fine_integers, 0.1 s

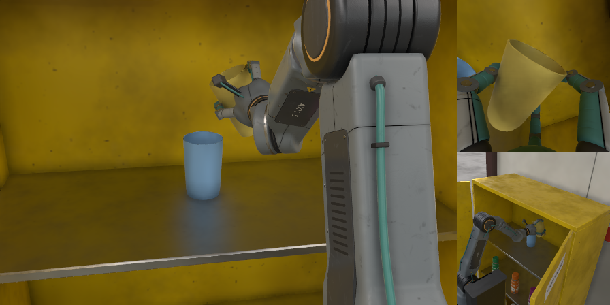R 45 -650 229, -2 -100 -2, -89 1 46, 88, tips 0 -64 146, 38 27 146, -37 26 146. Camera 263 258 459, -18 -91 -37, -98 19 2
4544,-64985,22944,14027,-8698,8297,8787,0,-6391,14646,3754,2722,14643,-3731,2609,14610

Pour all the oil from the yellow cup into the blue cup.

4472,-65053,22807,14164,-8496,8051,7322,0,-4808,14714,3127,1460,14526,-3007,1713,14467
